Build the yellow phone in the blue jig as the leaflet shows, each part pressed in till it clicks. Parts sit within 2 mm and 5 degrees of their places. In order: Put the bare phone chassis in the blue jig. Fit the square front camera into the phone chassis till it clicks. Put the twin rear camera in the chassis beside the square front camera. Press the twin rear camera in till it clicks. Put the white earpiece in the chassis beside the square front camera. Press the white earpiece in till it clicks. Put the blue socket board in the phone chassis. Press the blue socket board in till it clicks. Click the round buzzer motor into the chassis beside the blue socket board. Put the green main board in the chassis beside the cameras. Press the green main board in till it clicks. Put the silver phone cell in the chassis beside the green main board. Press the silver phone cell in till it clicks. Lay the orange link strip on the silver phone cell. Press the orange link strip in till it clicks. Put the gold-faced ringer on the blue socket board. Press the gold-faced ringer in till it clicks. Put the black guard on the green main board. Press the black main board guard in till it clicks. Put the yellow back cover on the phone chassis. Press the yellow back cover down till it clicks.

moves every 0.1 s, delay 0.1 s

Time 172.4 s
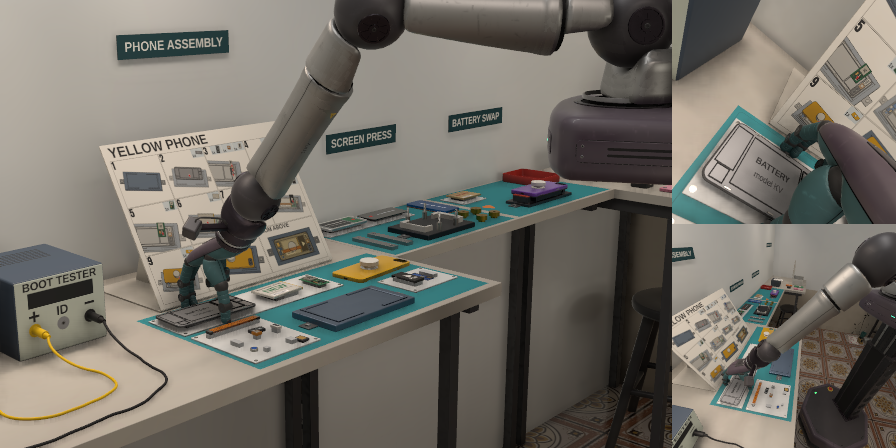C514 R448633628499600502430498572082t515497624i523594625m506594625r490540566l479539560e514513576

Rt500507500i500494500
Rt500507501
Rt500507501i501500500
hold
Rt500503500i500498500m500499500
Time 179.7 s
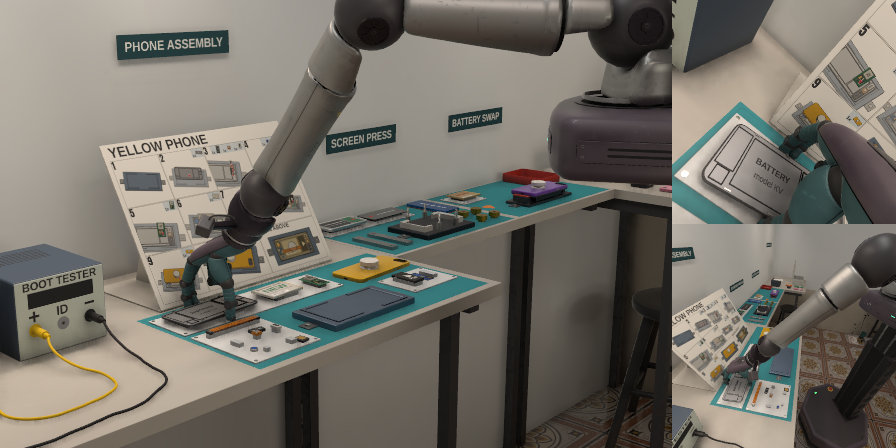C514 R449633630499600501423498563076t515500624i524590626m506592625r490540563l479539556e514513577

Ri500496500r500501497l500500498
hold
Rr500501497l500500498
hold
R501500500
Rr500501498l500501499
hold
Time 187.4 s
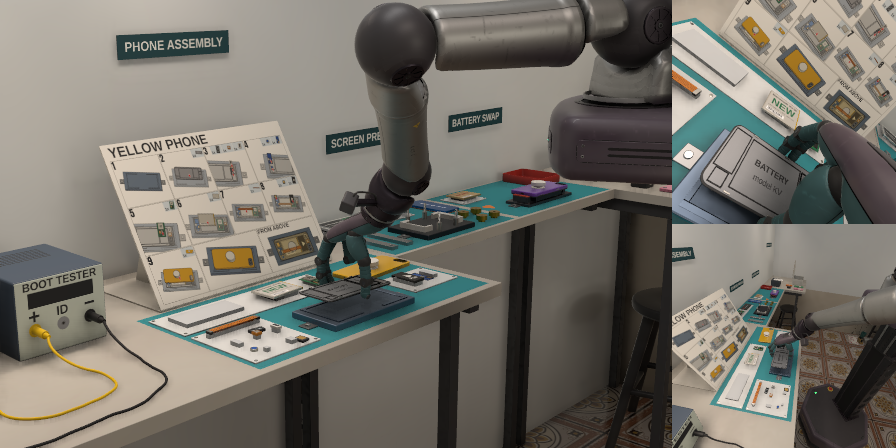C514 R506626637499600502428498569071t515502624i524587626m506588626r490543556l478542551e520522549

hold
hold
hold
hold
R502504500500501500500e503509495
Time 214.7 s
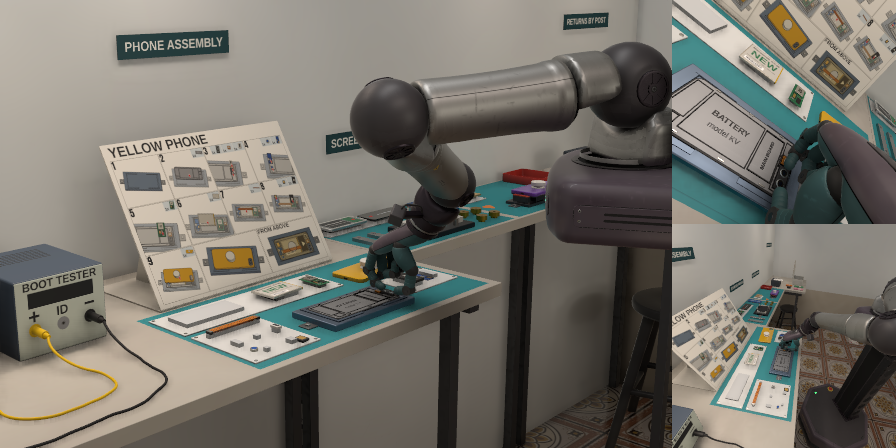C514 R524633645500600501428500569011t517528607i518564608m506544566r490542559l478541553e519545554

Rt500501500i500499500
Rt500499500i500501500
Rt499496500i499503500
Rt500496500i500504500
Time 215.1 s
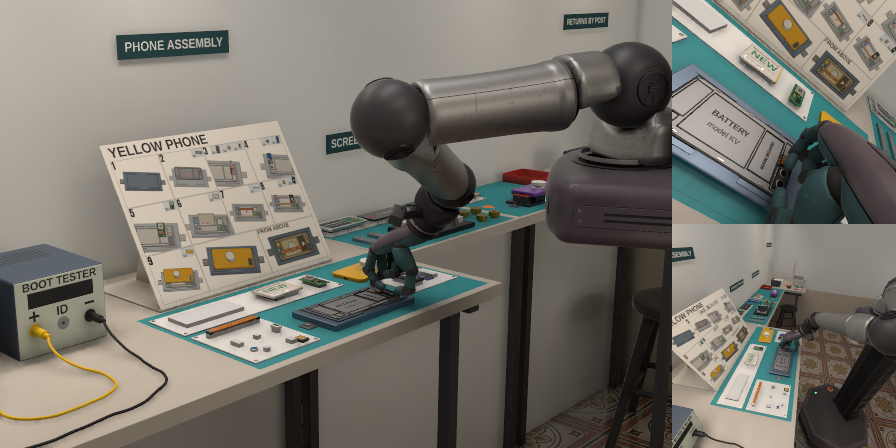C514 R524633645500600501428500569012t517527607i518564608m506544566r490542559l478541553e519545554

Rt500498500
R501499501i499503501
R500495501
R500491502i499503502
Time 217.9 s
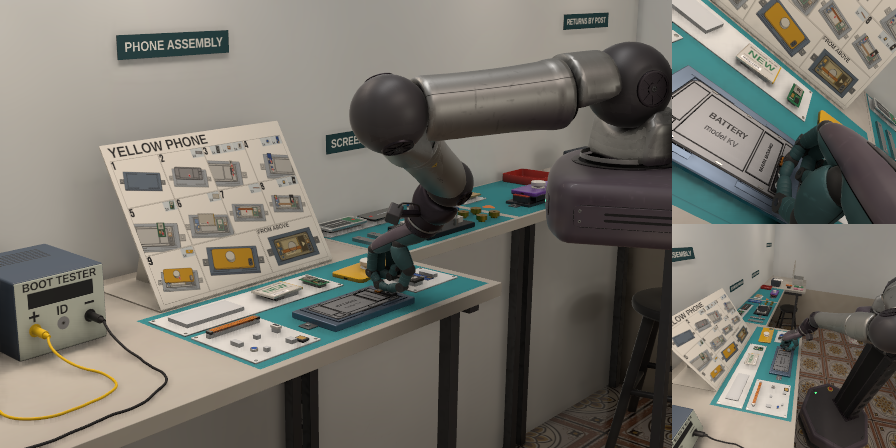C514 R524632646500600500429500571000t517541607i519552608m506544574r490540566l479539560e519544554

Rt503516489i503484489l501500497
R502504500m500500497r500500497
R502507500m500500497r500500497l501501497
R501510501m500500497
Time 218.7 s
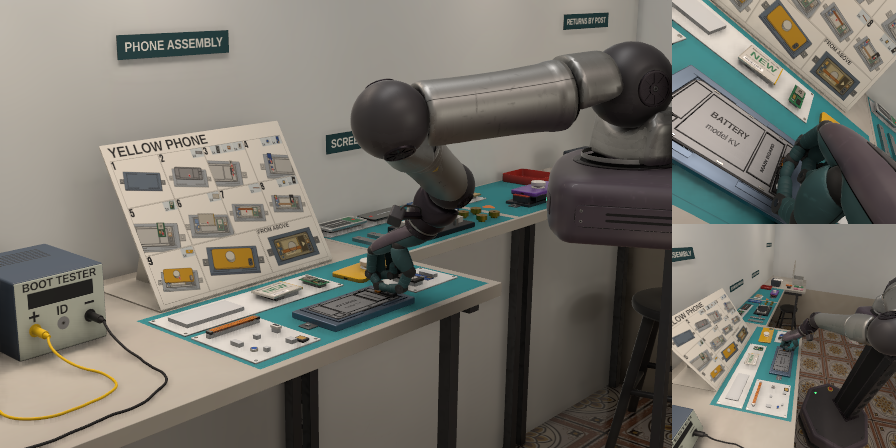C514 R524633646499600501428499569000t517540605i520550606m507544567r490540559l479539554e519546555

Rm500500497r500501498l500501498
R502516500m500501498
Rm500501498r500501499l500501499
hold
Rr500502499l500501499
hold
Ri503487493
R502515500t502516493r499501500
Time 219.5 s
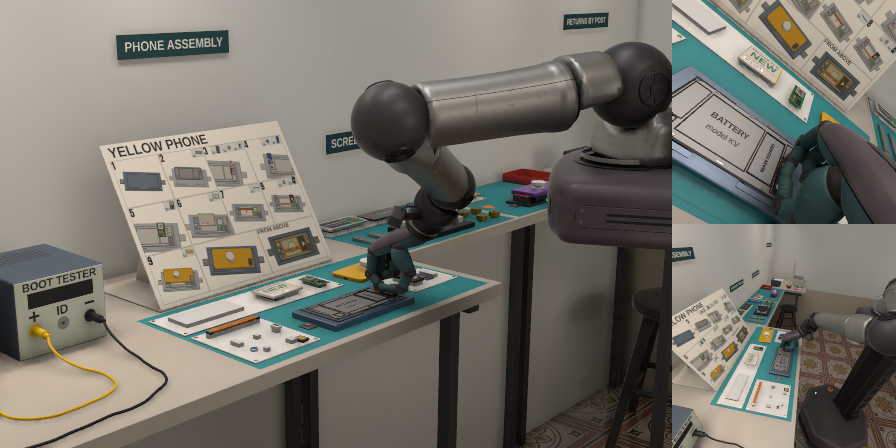C514 R524633646499600501428498569000t517539604i520550605m507545563r490543556l478542551e519546555

R502508500t501510496i501493496m500500502r499499502l500499501
R502500499t500499501i499505501m500499507r500498506l501498505
R502495499t500491503i498514503l501498508
R502491499t500489504i498515503m500498508r500499507
R502489500t500489504i497514503m500500506
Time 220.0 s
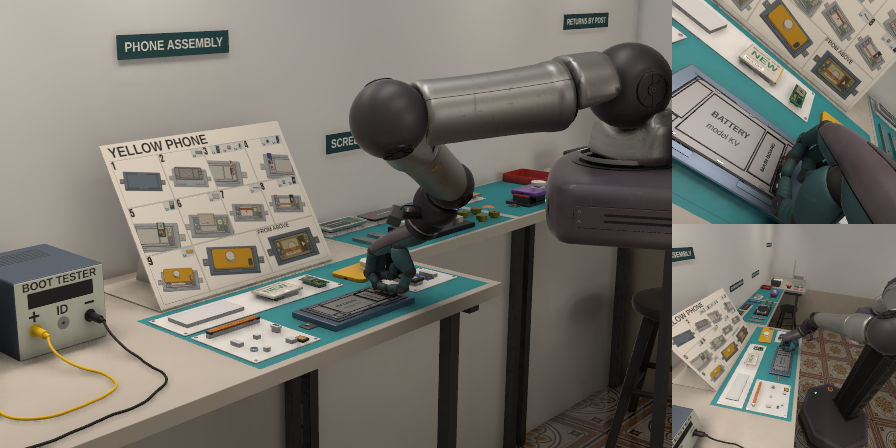C514 R524633646500600500428500569000t517536605i519558606m507544569r490541562l479539557e519545555

R502489500t500495501i499505501r500499503l500500502
R501492501t500499499i499500500r500500502
R501495501i500498500
hold
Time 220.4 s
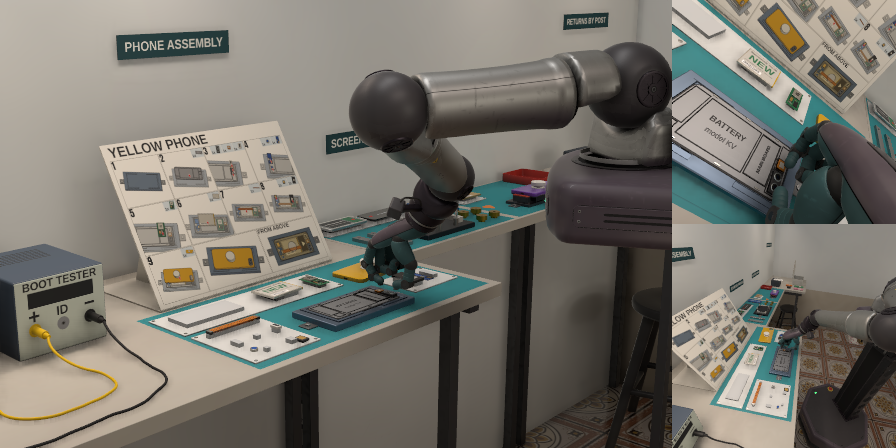C514 R524630646500600500428500569011t517529607i517566608m507544574r490540566l479539560e519543554

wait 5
R501501501
hold
hold
hold
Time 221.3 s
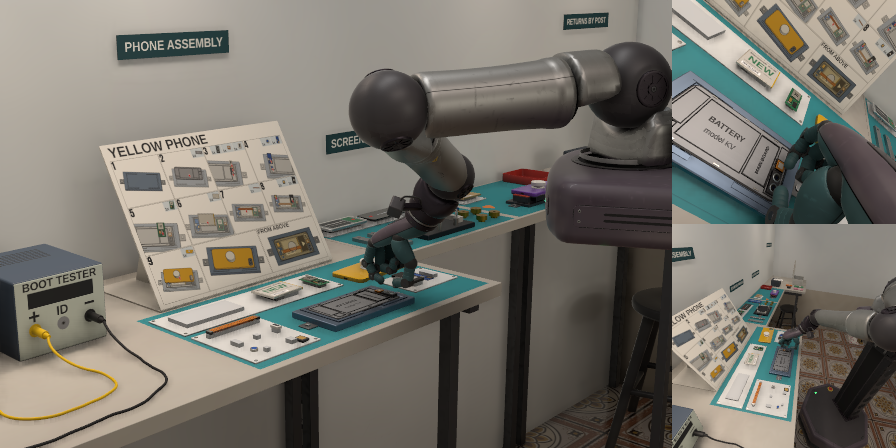C514 R524630646500600500428500569010t518529606i517565608m507544574r490540566l479539560e519542554

hold
R501501500500499500500t500504500i501495500
R501502500500498500500
R501503500i501495500
R502503500500497500500t500502500i500495500
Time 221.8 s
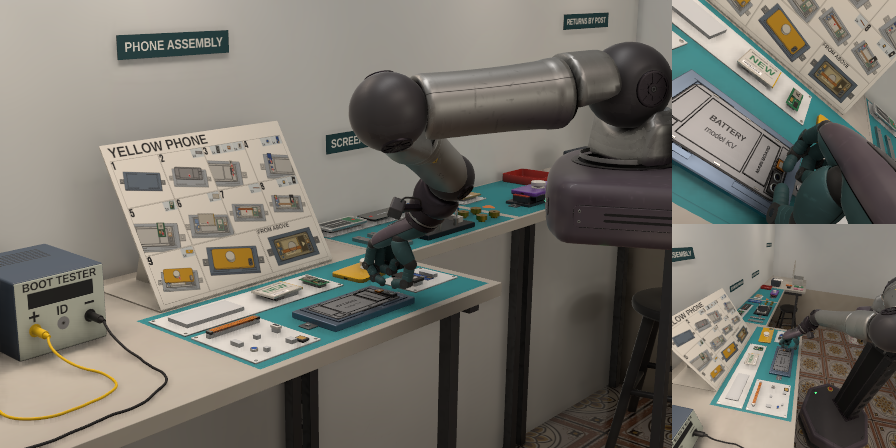C514 R524630646500600500427500568005t518532606i518561608m507544574r490540566l479539560e519543554

R502503501t500502500i500495500
R502504501500497500500t500498500i501495500
R501504500t500497500i501495500
R501504500500497500500t500500499i500498499
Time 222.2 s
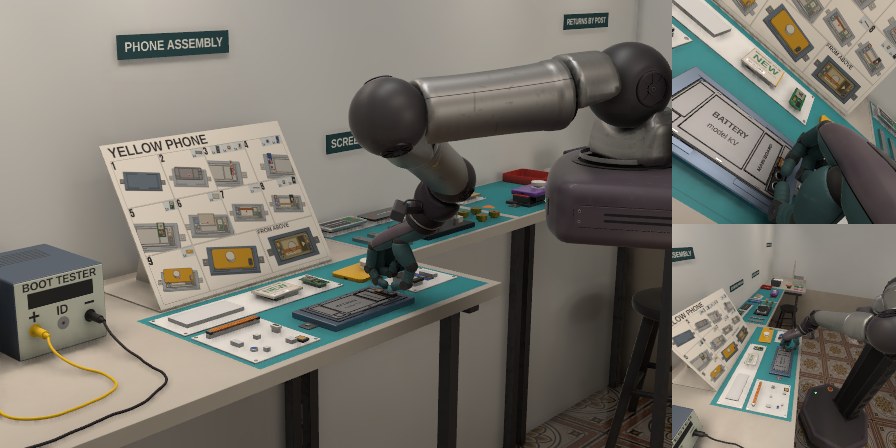C514 R524631646501600500425500566002t518533606i519555608m507544574r490540566l479539560e519545555

R501504500t501508497i501495496m500500498r500500498l500500498
R501505501t500504500i500498499m499500500r500500499l501500500
R501504501t500503501i500498501r500500501
R501502501500501501500t500502502r500500501l500500501
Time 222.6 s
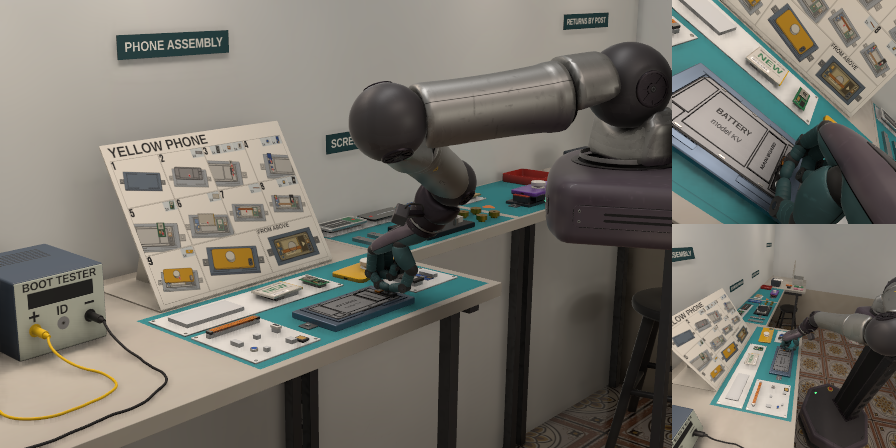C514 R524633646501600500424500565000t518537605i519551606m506544573r490540565l479539559e519546555

R501501500500503501500t500503501m500500501
R501502500500506500500t500504501
Rt500504500
R501503501499504500500t500504500
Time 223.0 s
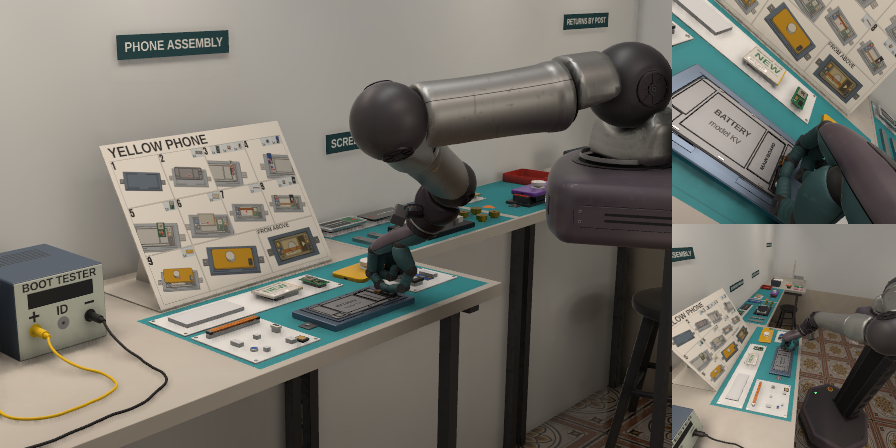C514 R524633646500600501426500567000t518539606i519551607m506543574r490540566l478539560e519546555

R501505501t501504498i501496498m500500499l500500499
R501507501t502510494i502490494m500500497r500500497l500500497
R501510501t502516490i503485490l501500497
R501513500t502516490i503486490m500500497r500500497
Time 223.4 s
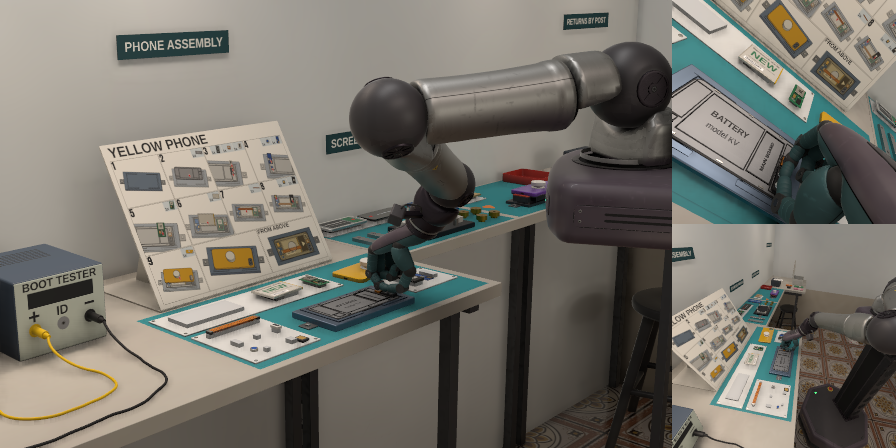C514 R524633646500600500428500569000t518540605i520550606m506543572r490540564l478539558e519545555

R501516500500500499500m500500497r500500497l501501498
R501519500i503486491m500500497l501501498
R501519500m500500497r500500497l500500498
Rt502516492m500500497r500500497l500500498
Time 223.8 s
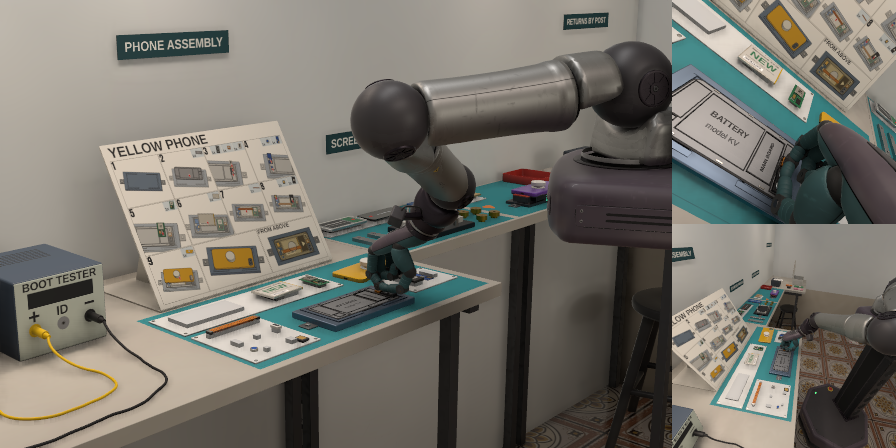C514 R524633646499600501428499569000t518539604i520549605m506543569r490540561l479540555e519546555

Rm500500497l500500498
Rm500500497r500501497l500501498
Rm500500497l500501498
Rm500501498
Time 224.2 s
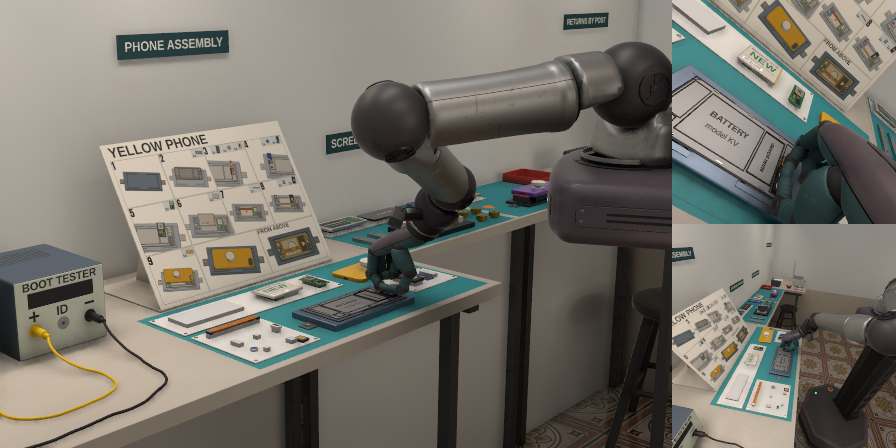C514 R524634646498600501428498569000t518539603i520549604m506544565r490541558l479541553e519546555

Rr500501499l500501499
Rm500501499l500501499
R502516499i502488494
R502509499t501511496i501494497m500500502r500500501l501499501
R502500499t500500501i499506502m500497504r500499504l501498505
R502495499t500491504i498514503m500501508r500499509
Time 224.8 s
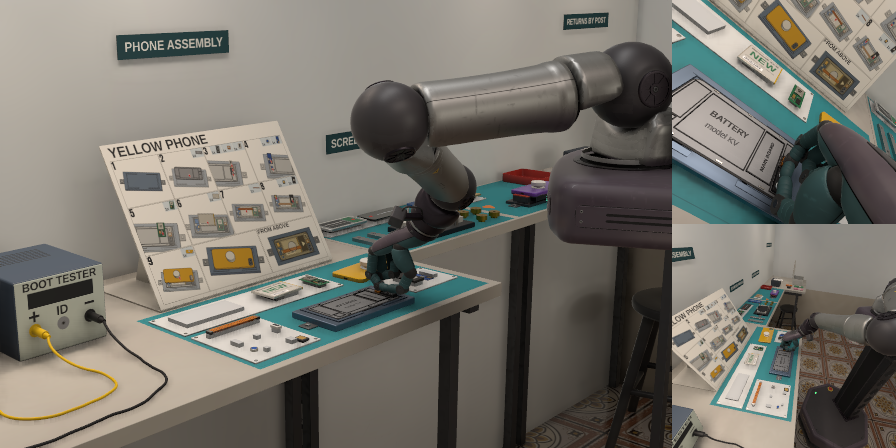C514 R524634646499600501428499569000t518539603i520550604m506544564r490541557l479541552e519546555

R502491499t500490505i498515504m500500509l500499506
R502489500t500490504i497515504l500499504
R502489500t500495500i499505501
R501492500t500499499i499500500
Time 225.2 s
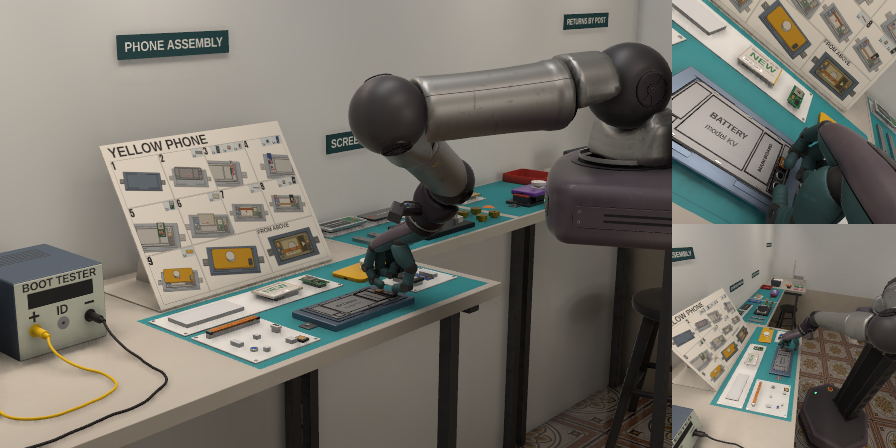C514 R524631646500600500428500569011t518529608i517566608m506544574r490541566l479539559e519544555

Rl500500501
Ri500498500
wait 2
R502501500500499500500t500504500i501495500
R501502500
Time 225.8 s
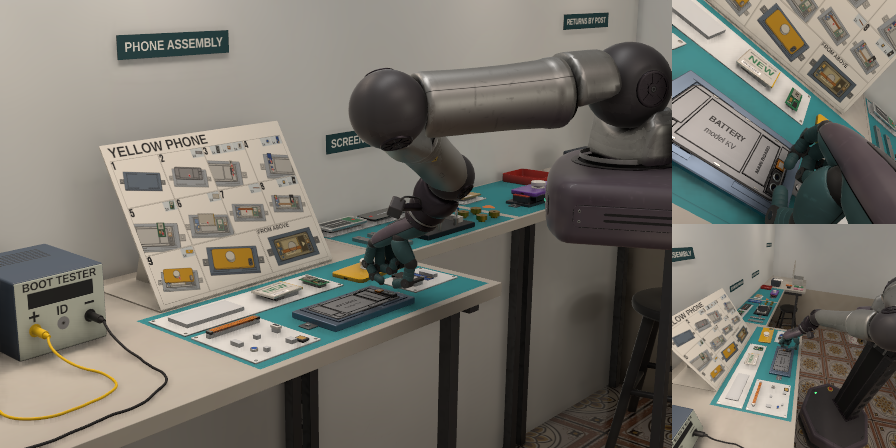C514 R524630646500600500428500569010t518529607i517565608m506544574r490541566l478539560e519542554

R501503500500498500500i501494500
R501503501t500502500i501494500
R501504501500498501500t499502500i500495500
Rt499498500i500494500
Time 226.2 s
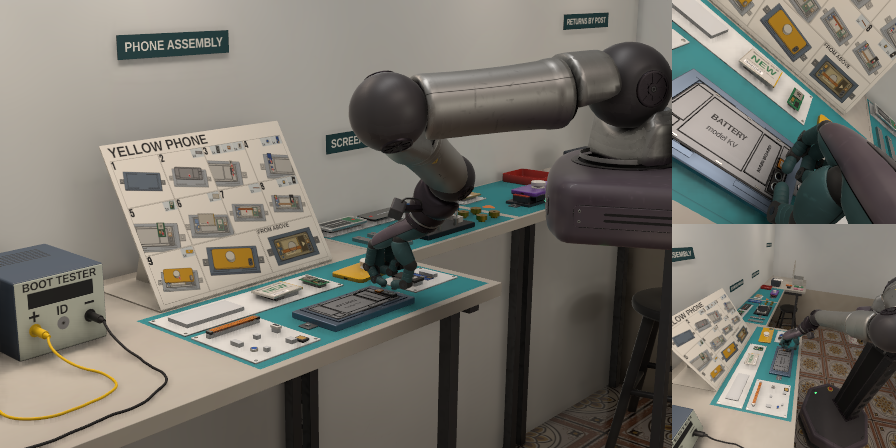C514 R524631646501600500427500568003t518533607i519558608m506544574r490541566l478539560e519543554

R501504500500498500500t500499499i500499499
R501504500t501504498i501495497m500500499r500500499l501500499
R501505500t500504500i500497500m500500501r500500501l501500500
R501505501t500504501m500500501
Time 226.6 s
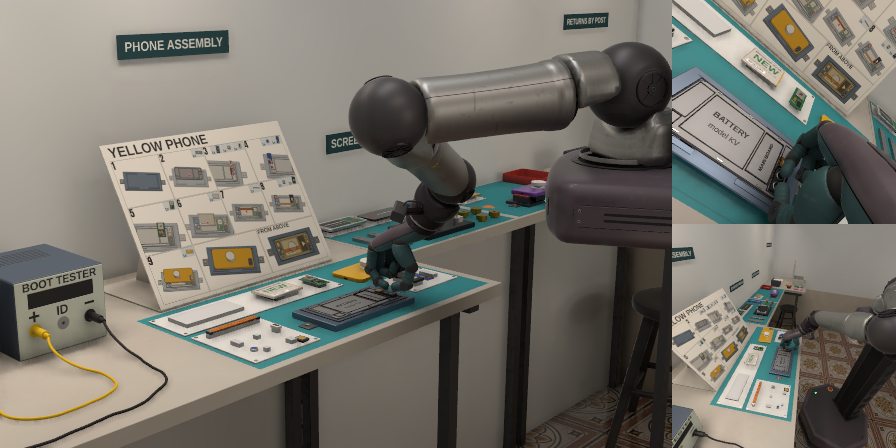C514 R524632646500600500425500567000t518534606i519553607m506544574r490541566l479539559e519545555

R501504501t500503501i500499501r500500501
Rt500504500
R502502500500502500500t500505500
R502502500500504500500t500505500
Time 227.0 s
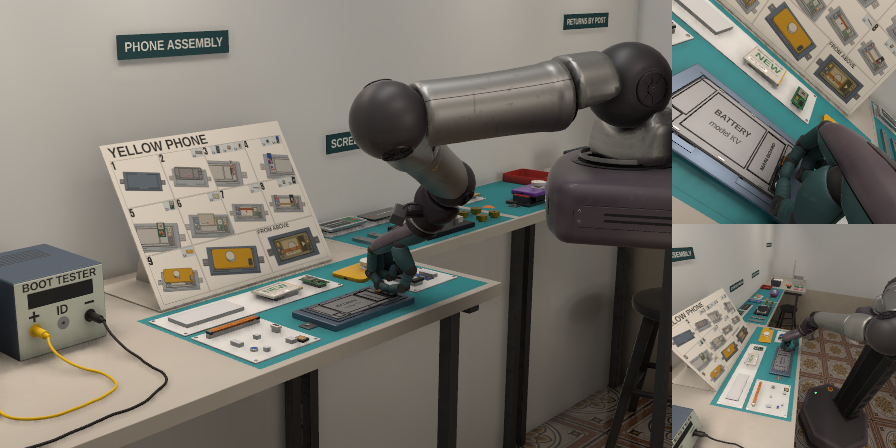C514 R524633646500600500425500566000t518538607i519551608m507544574r490541566l479539560e519546555

Rt501505497i501495497m500500499r500500499l500500499
R501502501t501511493i502489493m500500497r500500497l500500498
R501504501t503516489i504484489l500500497
R501506501m500500497r500500497
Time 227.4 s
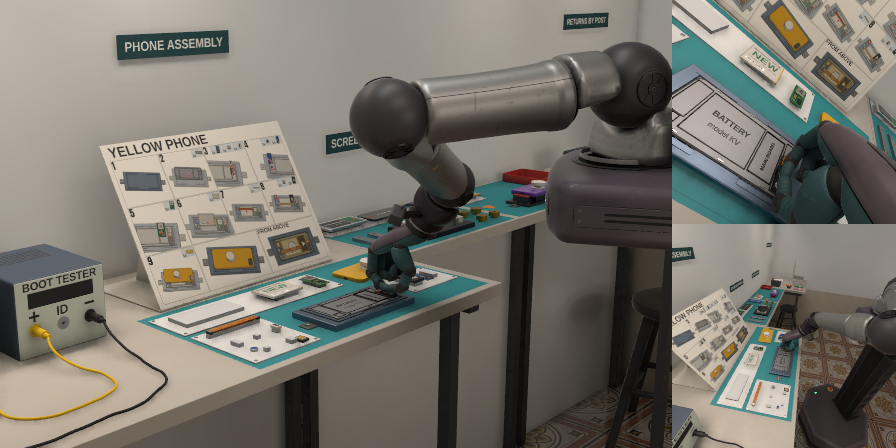C514 R524633646500600501427500569000t518541606i520551607m507544573r490541565l479539559e519545555

R501510500m500500497r500500497l501500497
R501513501m500500497
R502516501i503486490m500500497r499500497l501501498
R502519500m500500497r499500497l500500498
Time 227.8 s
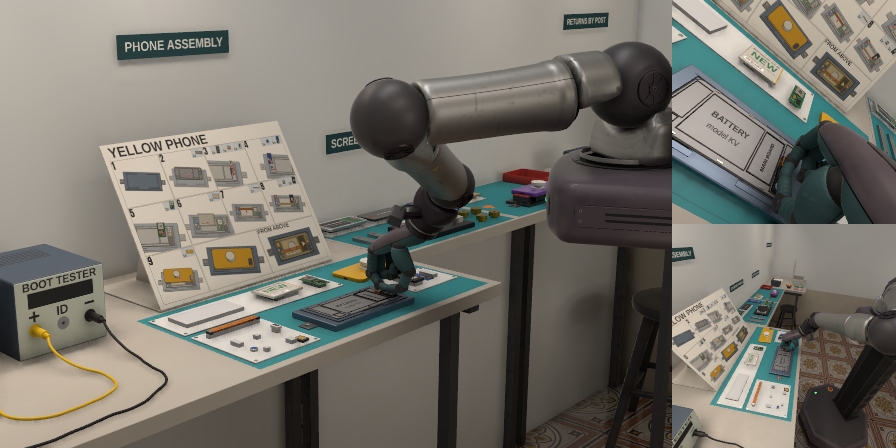C514 R524633646499600501427499569000t518540606i520550606m507544569r491540561l479539555e519545555

R502519500499500499500m500500497l500500498
Rm500500497r500501497l500500498
Ri503486493m500500497l500501498
hold
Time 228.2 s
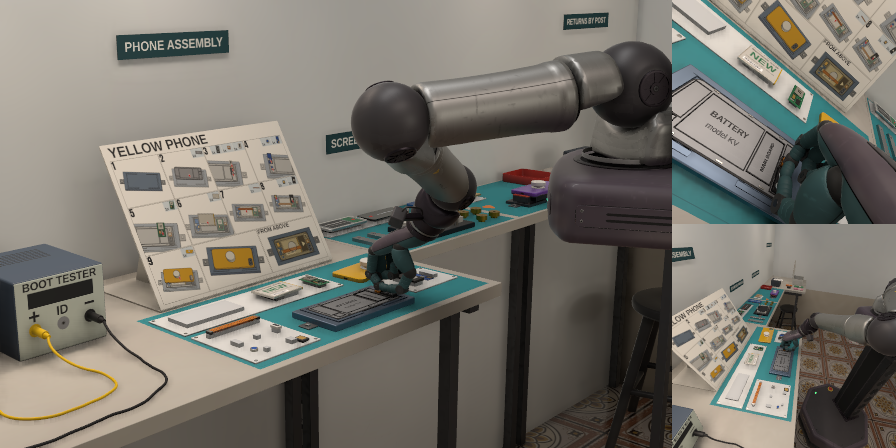C514 R524633646498600501428498569000t518540604i520550605m507544566r490540558l479540553e519546555

Rm500501498r500501499l500501499
Rl500501499
Rr500501499
Rr500501499l500501500
R502516500t502516493i503487493
R502508499t501510496i501493497m500500502r500500501l500499501
R502500499t500499501i499505501m500500504r500498506l501498505
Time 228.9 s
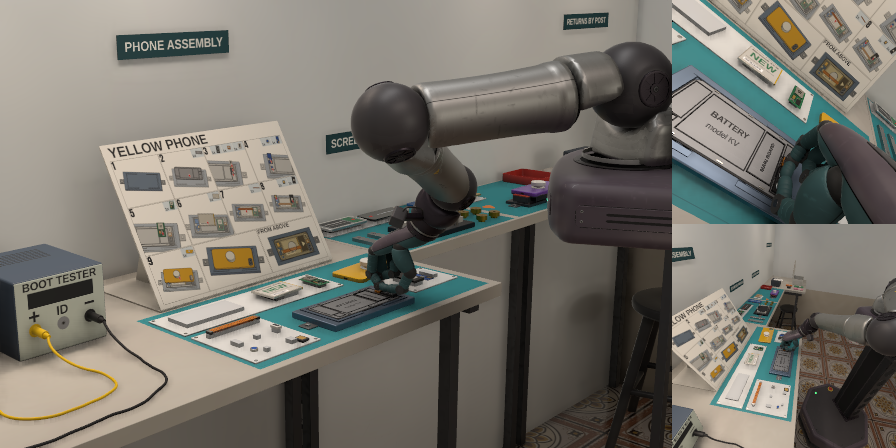C514 R524633646498600501427498569000t518539604i520550605m507545563r490542556l478542551e519547555

R502495499t500491504i498514503m499500508l500499505
R502491499t500489505i498515504l500499504
R502488500t500489504i497514503r500500502
R502488500t500494500i499505501m500500502r500500502l500500502
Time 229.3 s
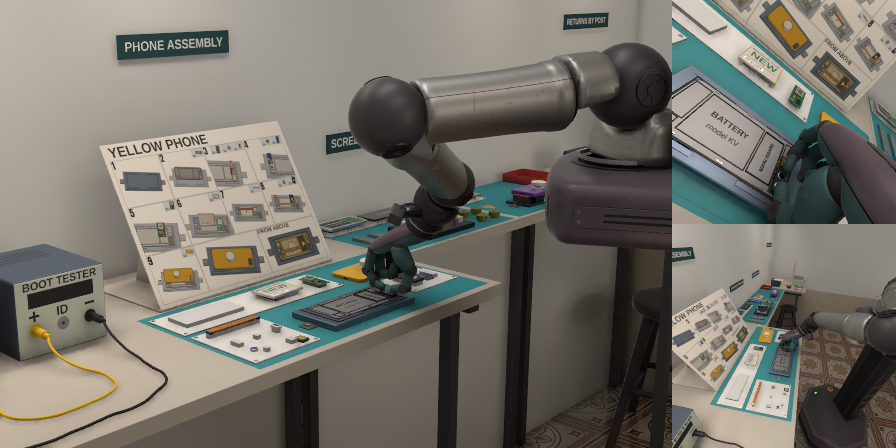C514 R524632646500600500427500569008t518531607i518563608m506545571r490540562l478540556e519545555

Rt500499499i499500500m500500502r500500502l501500502
Ri500498500r500500502
Rr500500502l501500501
Rm500499501r500500502l500500501
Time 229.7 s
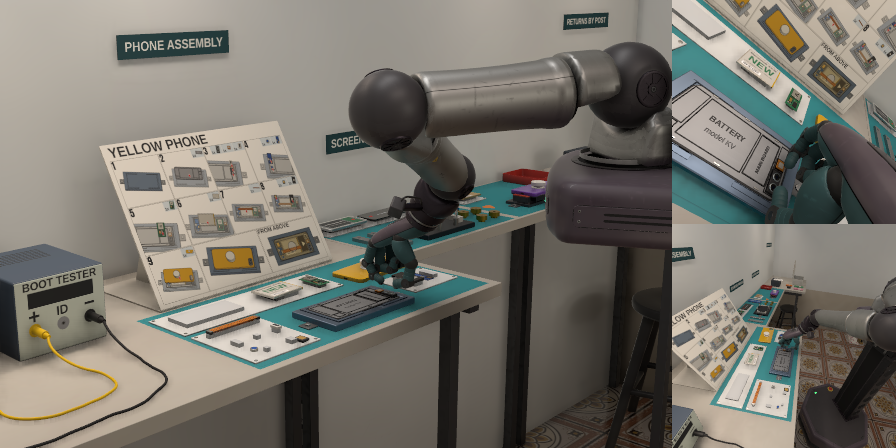C514 R524630646500600500427500569011t518529607i517565608m506545573r490540565l479540558e519542554

hold
Rm500499501
R500499499t499498500i500501500m500500501
R494494495
R486489489
R473486479
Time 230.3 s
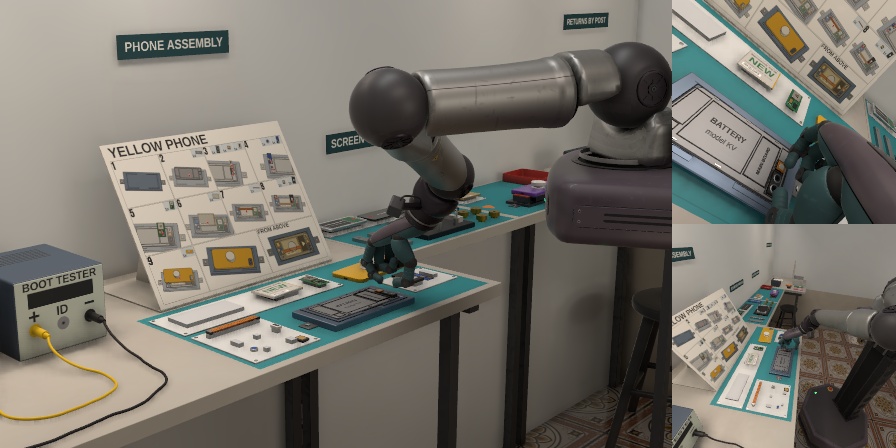C514 R523629645500600500428500569012t517528607i517566608m506544574r490540566l478540559e519542554

R462487470
R453490463
R448493459
R446496457
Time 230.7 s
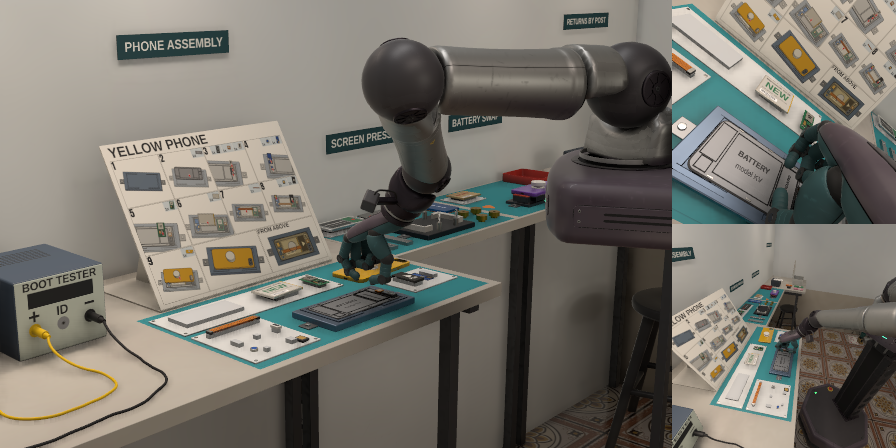C514 R512625636500600500428500569013t517527607i517566608m506544574r490540566l478540559e522532545

R445498457
R445501457
R446504457
R450507460
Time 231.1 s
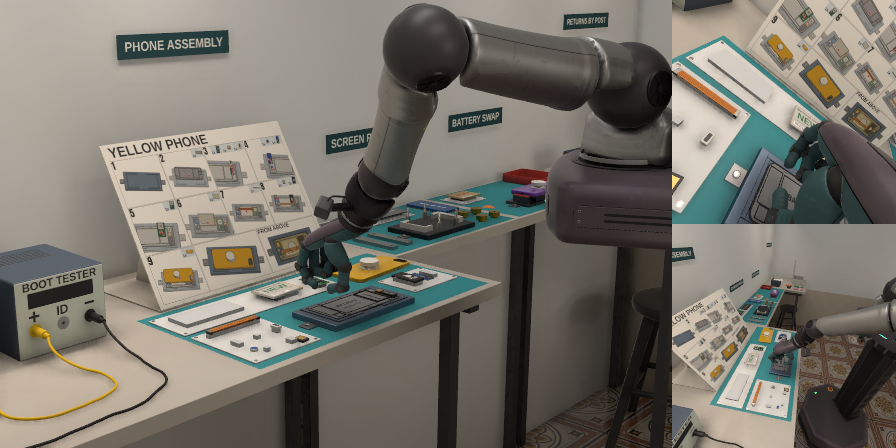C514 R494625622500600500428500569013t517527607i517566608m506544574r490540566l478540559e528522537

R456510465
R466514474
R477516482
R487513490
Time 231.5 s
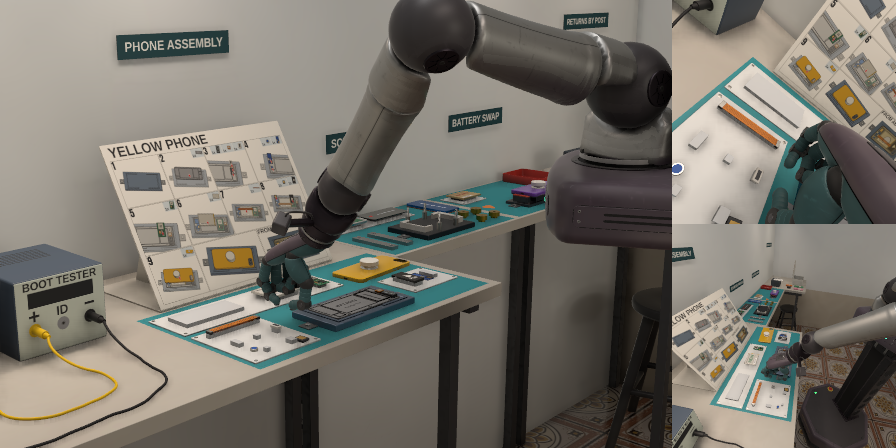C514 R482628612500600500428500569013t517527607i517566608m506544574r490540566l478540559e530517536

hold
hold
hold
hold
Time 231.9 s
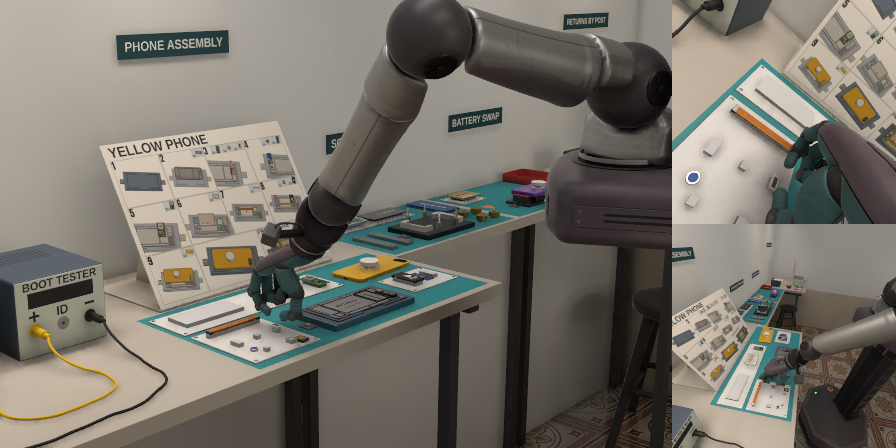C514 R478631610500600500428500569013t517527607i517566608m506544574r490540566l478540559e529519536

R501504500
R501508500
R501511500
R501510501
hold
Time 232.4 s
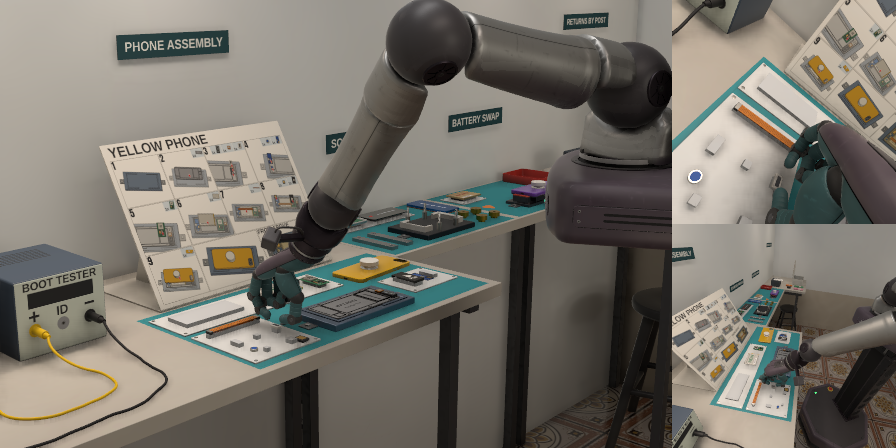C514 R478633610500600500427500569013t517527607i517566608m506544574r490540566l478540559e529521536

R501503501
hold
hold
hold
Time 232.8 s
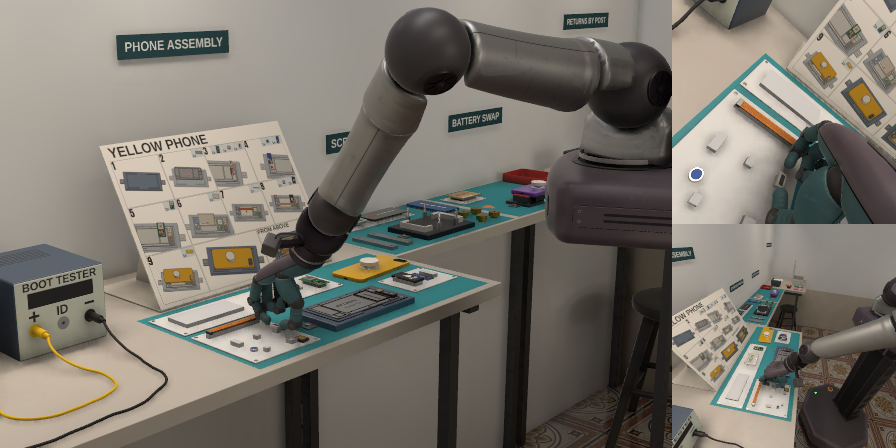C514 R478635610500600500428500569013t517527607i517566608m506544574r490540566l478540559e529523535

Rt501505500i501494500
hold
Ri500494500
Ri501494500
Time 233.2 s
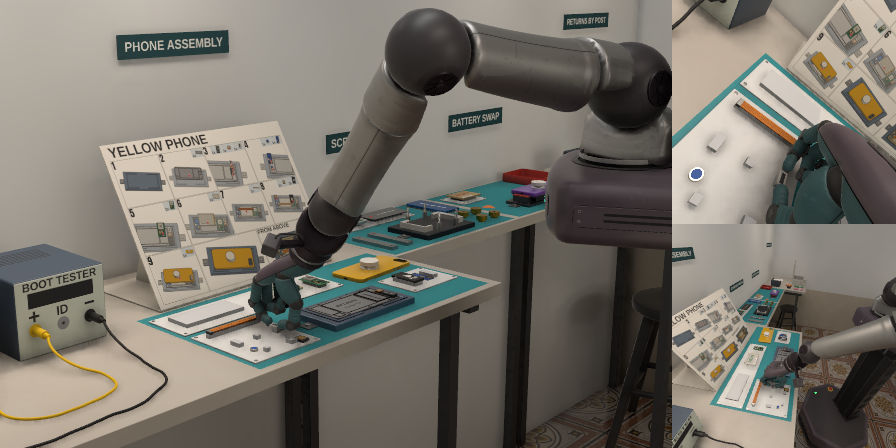C514 R478635610500600500427500569006t518531607i518561608m506544574r490540566l478540559e529523535

Ri500497500
Rt500499498i501498498m500500499r500500499
Rt500501498i500498498m500500497r500500497l501500498
Rt500503498i501496498
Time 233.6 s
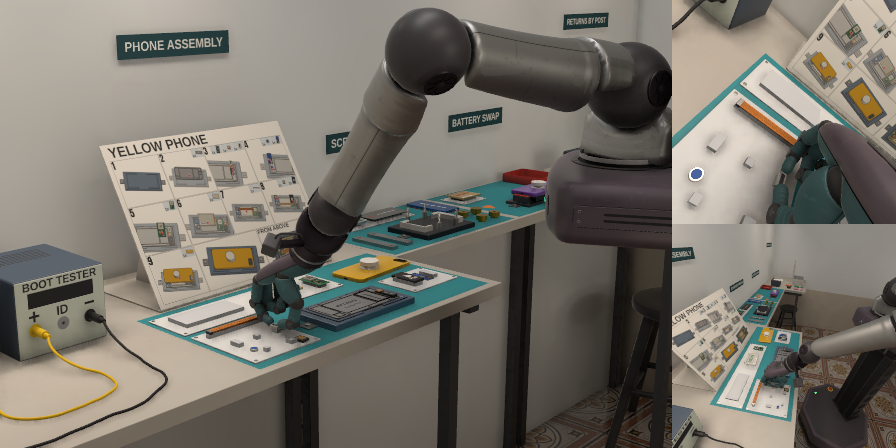C514 R478635610500600500427500569006t518531606i519559608m506544573r490540565l478540559e529523535

Rt500504499i500496499m500500497r500500497l501500497
Rt500503499m500500497r500500497
Rm500500497l500500498
Rm500500497r500501498l500500498
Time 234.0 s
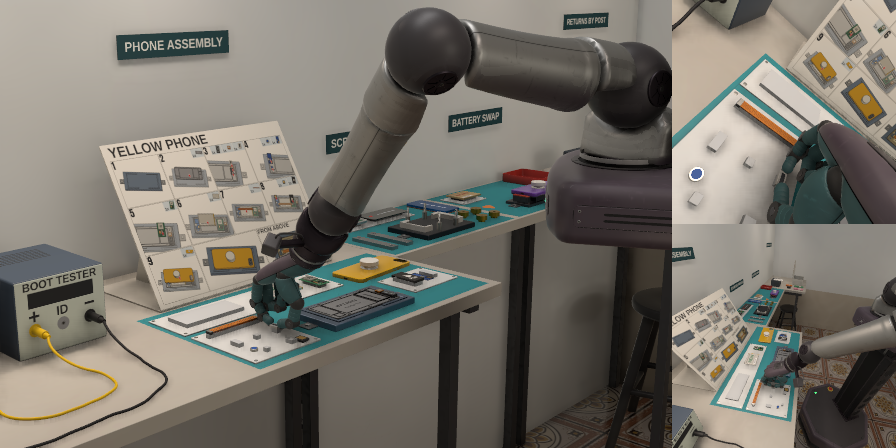C514 R478635610500600500427500569005t518532606i518560609m506544569r490540562l479540556e529523535

hold
hold
R501499500i501495497r499501499l500501499
R502497501
R504491504e500490503
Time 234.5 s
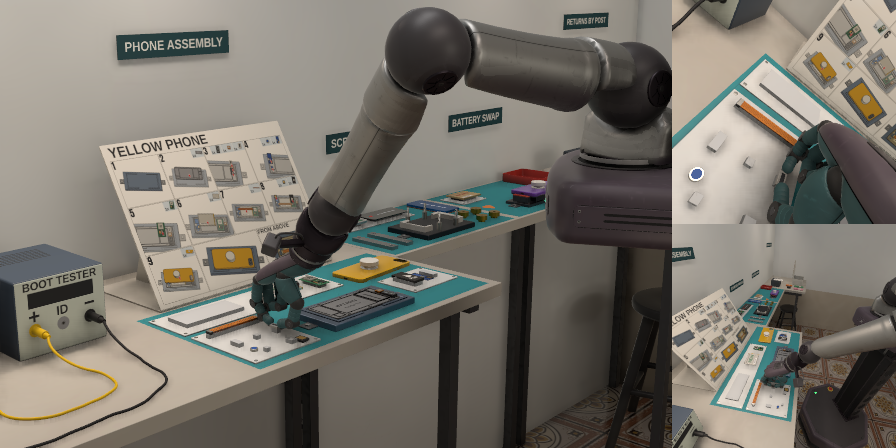C514 R478635610500600500427500569005t518532607i518560609m506544567r490542560l479540554e529523535

R509485509
R518480520
R529479532
R539481542
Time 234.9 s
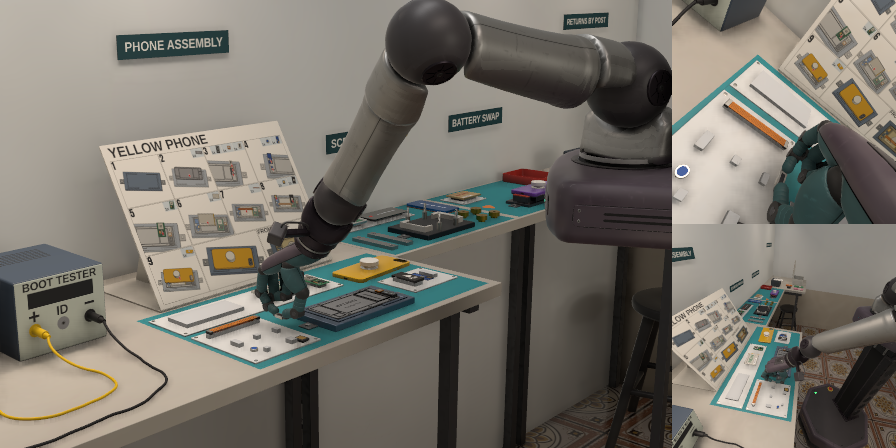C514 R481631613500600500427500569005t518532607i518560608m506544567r490542559l478541553e529520536

R546485550e489513514
R549490554e485520519
R551494555e481522528
R551498556e480530532
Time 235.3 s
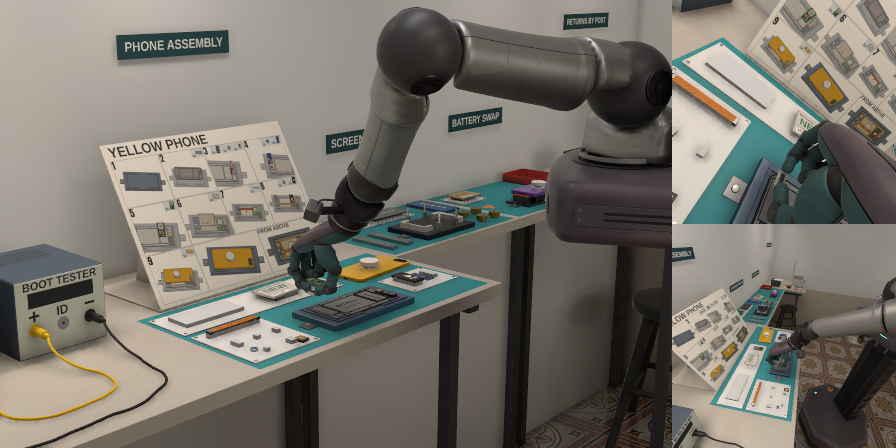C514 R494626628500600500428500569005t518532607i518560608m506544567r490542559l478541553e527523539

R551501555e479532538
R547505551e480532541
R543508546
R534513536
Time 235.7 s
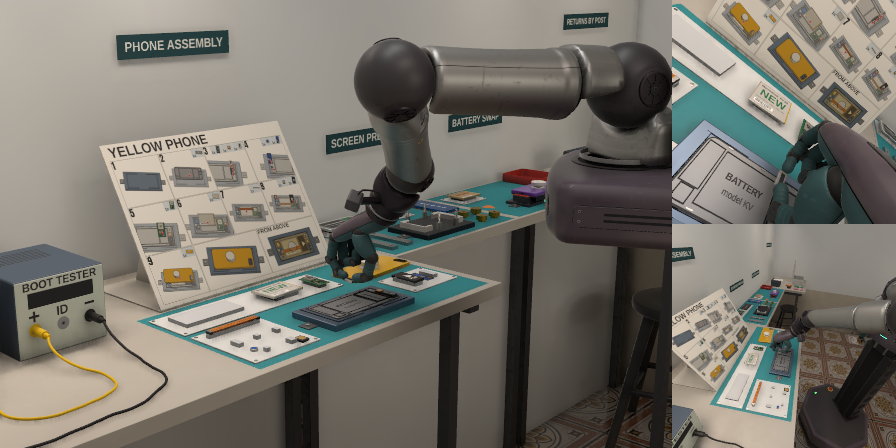C514 R509627645500600500427500569005t518532607i518560608m506544567r490542559l478541553e520533550

R525515526
R515512515
hold
hold
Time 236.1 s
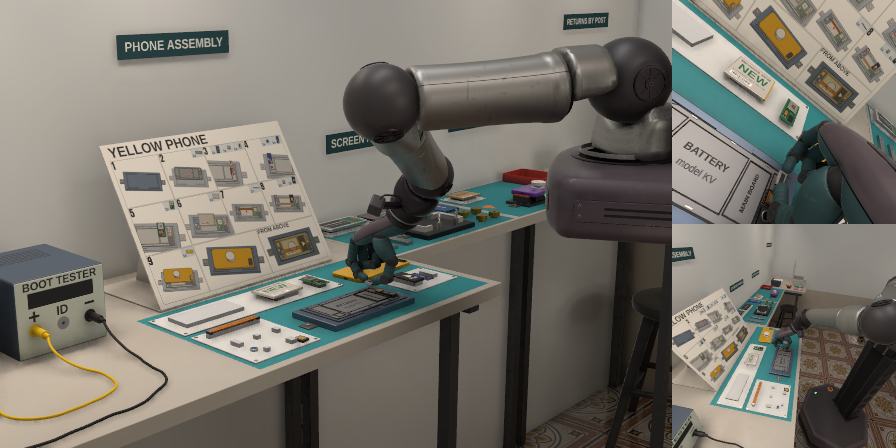C514 R517631653500600500427500569005t518532607i518560608m506544567r490542559l478541553e517541560

hold
hold
R500503500500499500500
R500506500500498500500
R500506500500497500500
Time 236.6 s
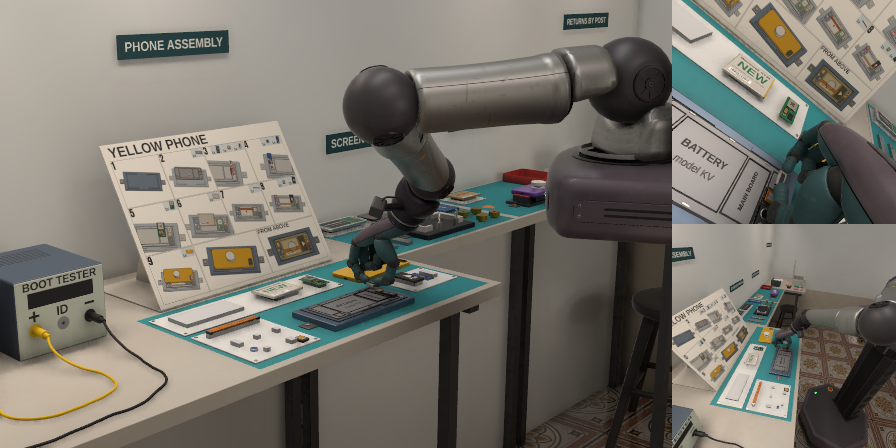C514 R517632653500600500427500569005t518532607i518560608m506544567r490542559l478541553e517542561

hold
hold
hold
Rt500501499i501496498
Ri500499500
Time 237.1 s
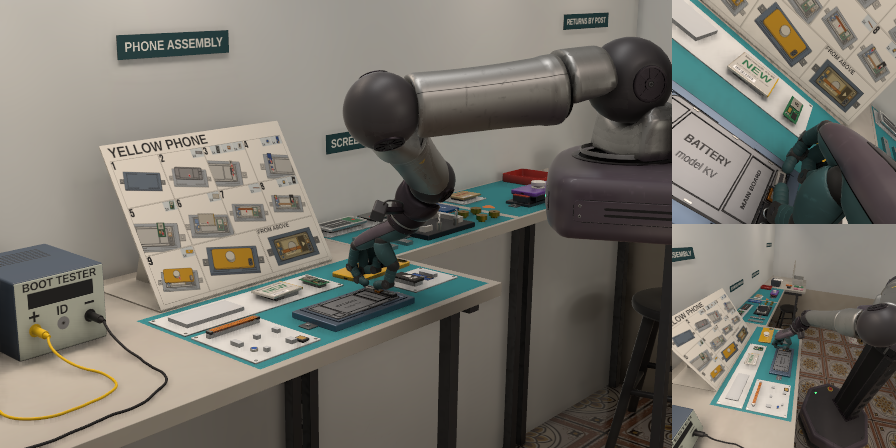C514 R517633653500600500426500567005t518532607i518559608m506544567r490542559l478541553e517544561

Rt500499500i500501500
Rt500496500i500503500
Ri500504500
hold
